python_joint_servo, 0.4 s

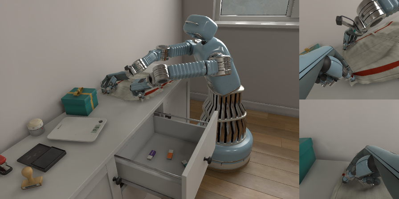R joints 125 5 -77 37 -140 70 -56, 835 193 238, 40 51 -77, 79 -61 1, 0, tips 18 76 127, 17 111 127, 7 69 81, -9 63 70, -21 61 61. L joints -48 120 70 67 154 -63 -46, 646 352 260, -13 -20 -97, -79 62 -2, 0, tips 18 -81 126, 18 -97 128, 7 -71 80, -9 -65 58, -22 -62 51. Torso joints 92. Camera 698 1405 806, -8 -88 -48, -99 13 -7
right.servo_j([2.185, 0.090, -1.350, 0.647, -2.450, 1.229, -0.970])
right.gripper.move(0.000)
right.move_thumb(0.018, 0.076, 0.127)
right.move_index(0.017, 0.111, 0.127)
right.move_middle(0.007, 0.069, 0.081)
right.move_ring(-0.009, 0.063, 0.070)
right.move_little(-0.021, 0.061, 0.061)
left.servo_j([-0.833, 2.099, 1.229, 1.173, 2.696, -1.095, -0.810])
left.gripper.move(0.000)
left.move_thumb(0.018, -0.081, 0.126)
left.move_index(0.018, -0.097, 0.128)
left.move_middle(0.007, -0.071, 0.080)
left.move_ring(-0.009, -0.065, 0.058)
left.move_little(-0.022, -0.062, 0.051)
torso.move(0.092)

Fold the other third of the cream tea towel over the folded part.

right.servo_j([2.182, 0.079, -1.350, 0.641, -2.445, 1.232, -0.968])
right.move_thumb(0.017, 0.093, 0.121)
right.move_index(0.019, 0.089, 0.124)
right.move_middle(0.007, 0.067, 0.078)
right.move_ring(-0.009, 0.062, 0.064)
right.move_little(-0.019, 0.061, 0.057)
left.servo_j([-0.834, 2.104, 1.230, 1.168, 2.697, -1.096, -0.811])
left.move_thumb(0.017, -0.093, 0.121)
left.move_index(0.021, -0.080, 0.122)
left.move_middle(0.007, -0.070, 0.077)
left.move_ring(-0.010, -0.065, 0.058)
left.move_little(-0.021, -0.062, 0.051)
